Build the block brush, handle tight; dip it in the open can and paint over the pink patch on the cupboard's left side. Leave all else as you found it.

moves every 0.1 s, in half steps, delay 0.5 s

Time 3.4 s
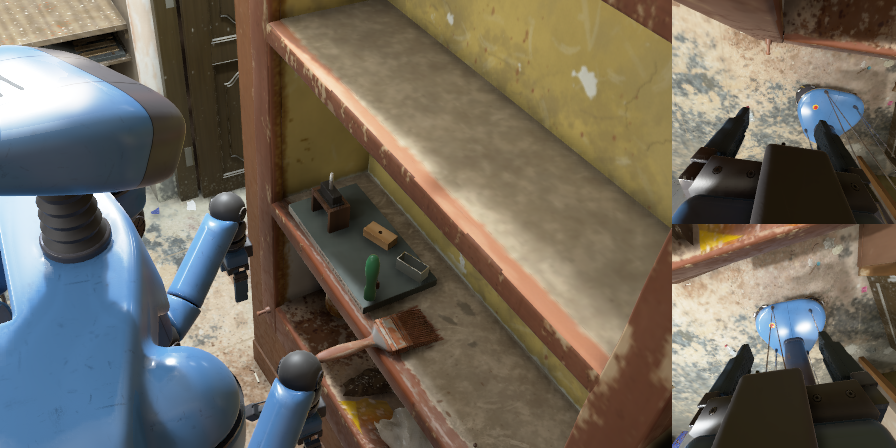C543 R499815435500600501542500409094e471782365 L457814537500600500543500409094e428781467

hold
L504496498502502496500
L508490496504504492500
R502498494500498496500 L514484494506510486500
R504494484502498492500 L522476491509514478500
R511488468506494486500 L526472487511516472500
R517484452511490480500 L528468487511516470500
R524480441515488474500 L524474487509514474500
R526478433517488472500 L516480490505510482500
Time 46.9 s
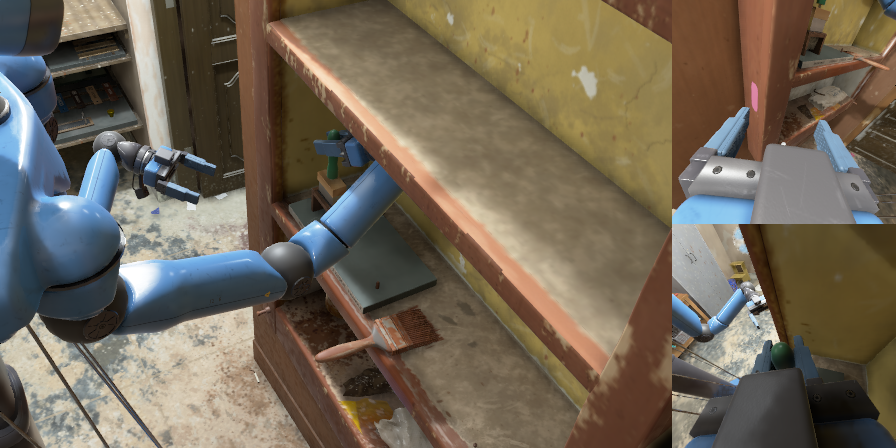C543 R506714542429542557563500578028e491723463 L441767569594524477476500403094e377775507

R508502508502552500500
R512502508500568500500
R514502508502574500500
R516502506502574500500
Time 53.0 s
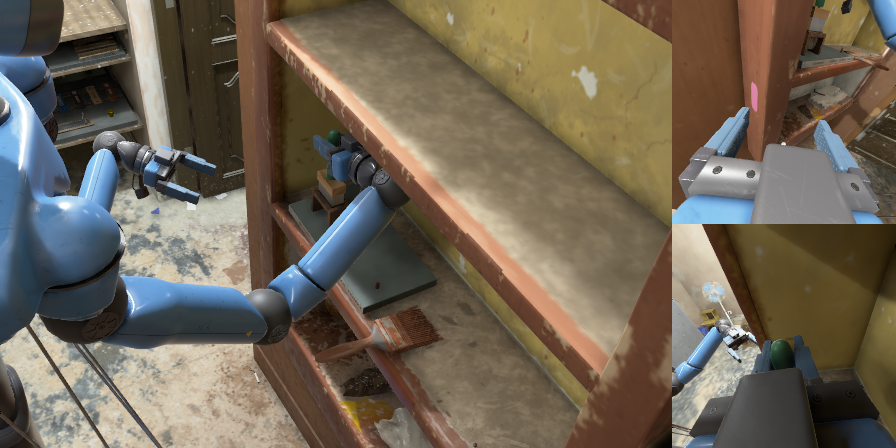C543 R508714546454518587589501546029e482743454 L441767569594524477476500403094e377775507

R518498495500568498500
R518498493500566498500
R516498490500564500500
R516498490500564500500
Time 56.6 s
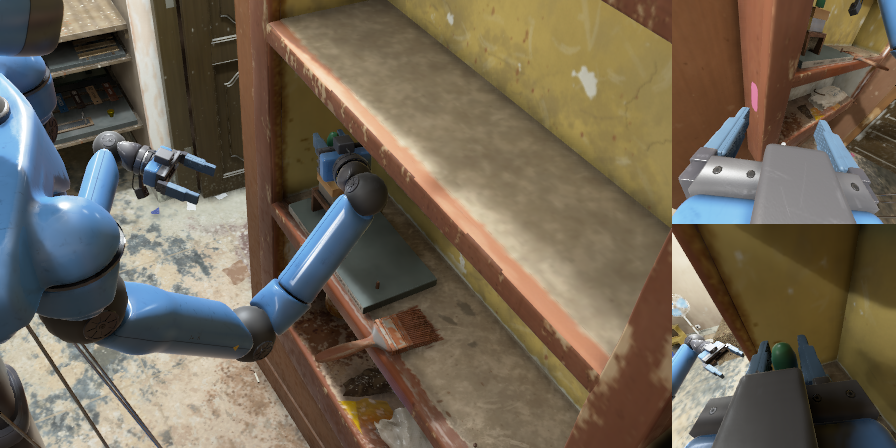C543 R508714546463518591593500538039e476750451 L441767569594524477476500403094e377775507

R494500494500478500500
R498502498498494500500
hold
hold
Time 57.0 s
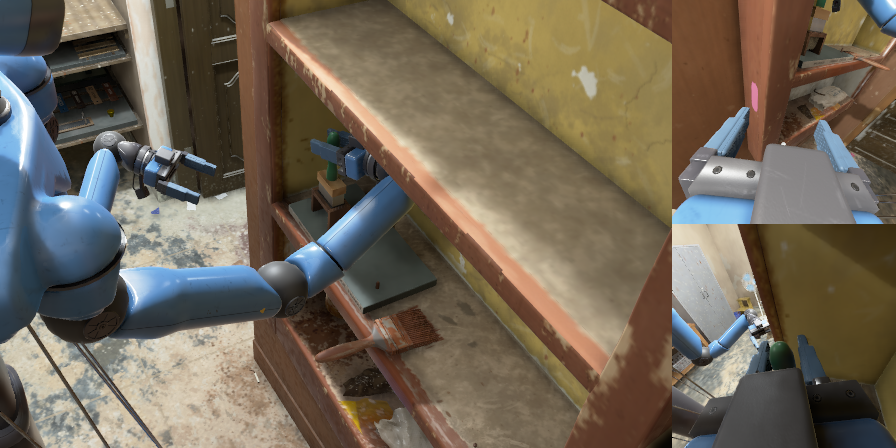C543 R505713544423517562562500578039e489731460 L441767570594524477476500403094e377775507

hold
hold
R504502504498518500500
R508502508498538500500
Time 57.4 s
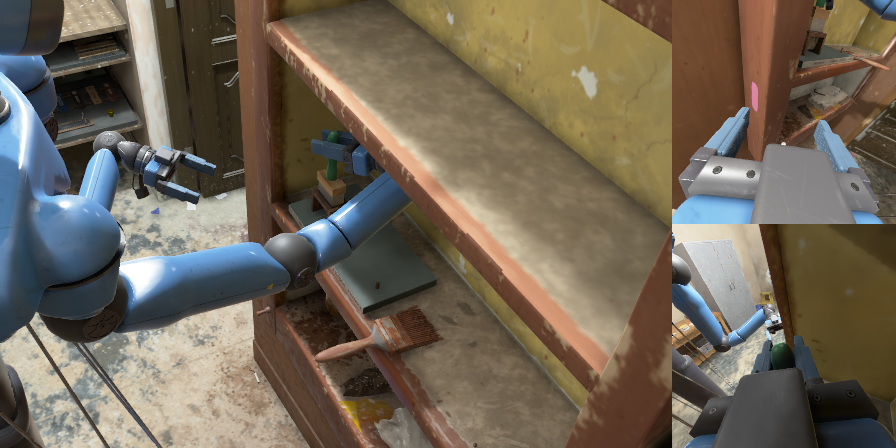C543 R504713543415517549550500587029e493719464 L441767570594524477476500403094e377775507

R510502510498552500500
R512502510498558500500
R516502510500566502500
R520502511500574502500
R522502511498578502500
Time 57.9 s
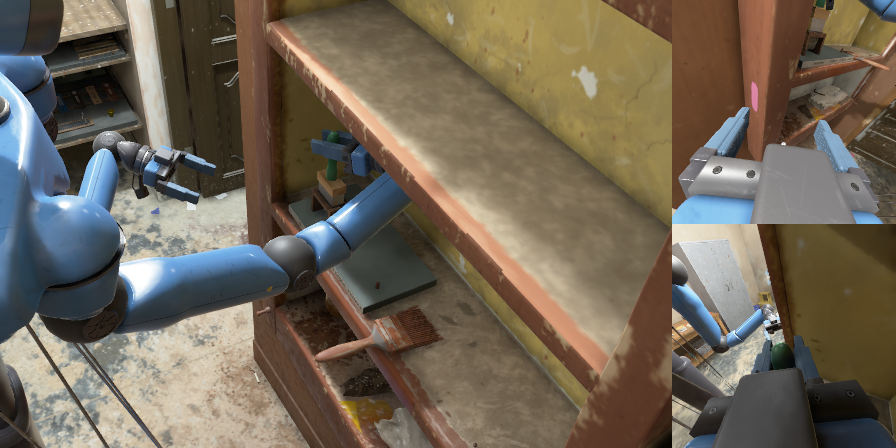C543 R504713543418518554555500584029e492722463 L441767570594524477476500403094e377775507

R522502507498578502500
R522502503500576502500
R522502499500574502500
R520502497500572502500
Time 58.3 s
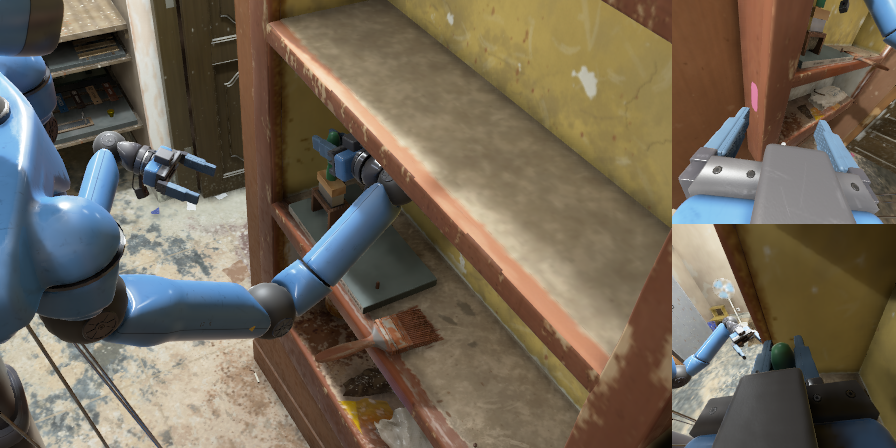C543 R507713545448517583585499553029e482743454 L441767569594524477476500403094e377775507

R518500495500570502500
R518500491500568502500
R516500488500566502500
R514500488500566502500
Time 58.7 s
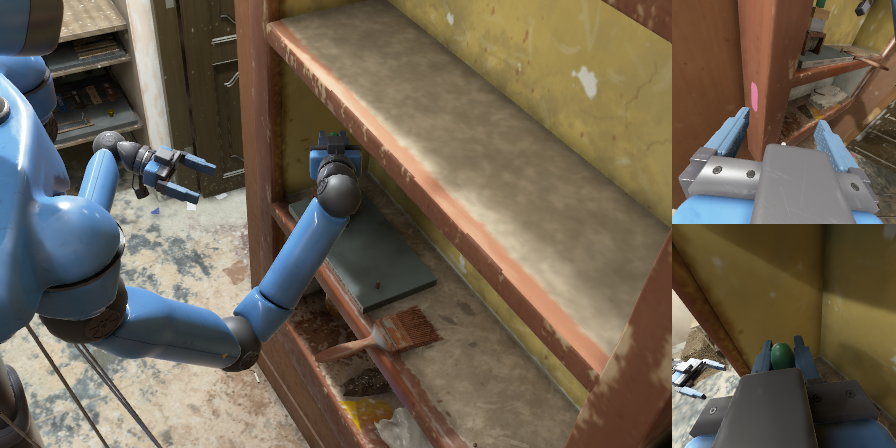C543 R512713547502518598600499498029e467757449 L441767569594524477476500403094e377775507

R512500486500568502500
R511500482500570500500
R509500480500572500500
R507500480500576500500
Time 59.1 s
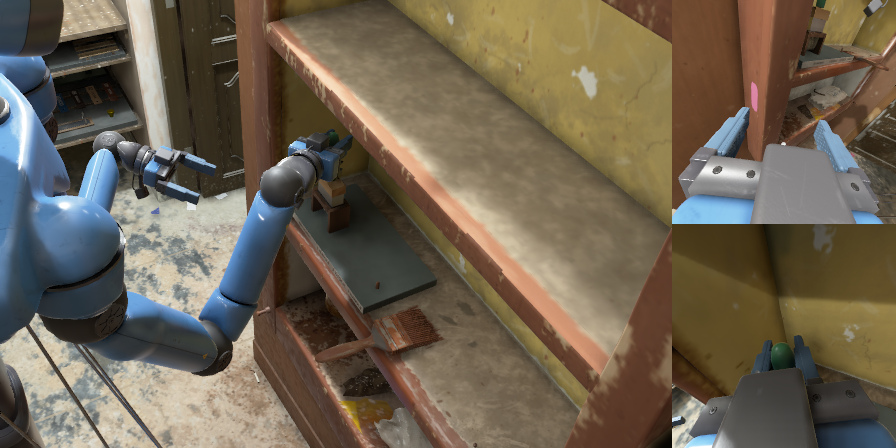C543 R516713546551518584586499448029e455761451 L441767569594524477476500403094e377775507

R503498480502574500500
R498498484502560500500
R498498488502540500510
R498498494502520500500
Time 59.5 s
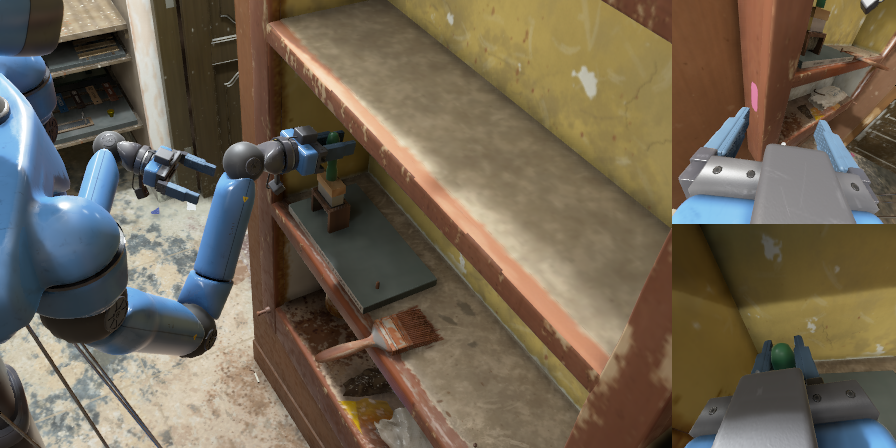C543 R519713542585518549550499413029e447758460 L441767569594524477476500403094e377775507

hold
hold
hold
hold
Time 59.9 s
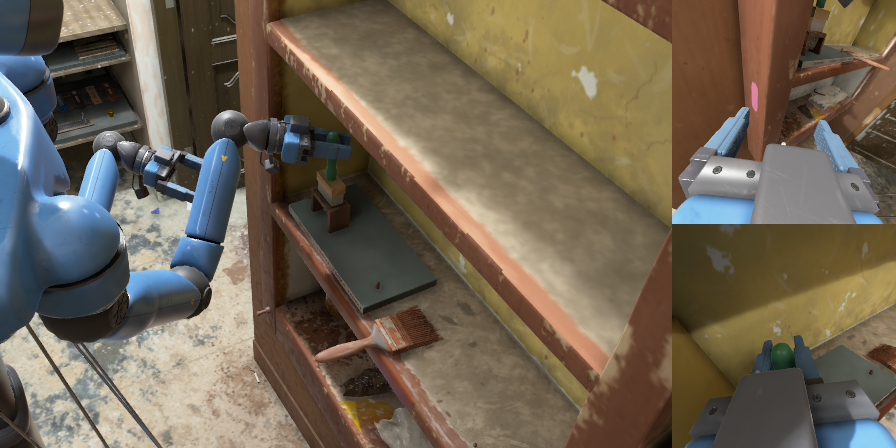C543 R520713538599517500501499400029e444748474 L441767570594524477476500403094e377775507

R500500502500492500500
R502500506500476500500
R502500510500458502500
R498500516500436502500
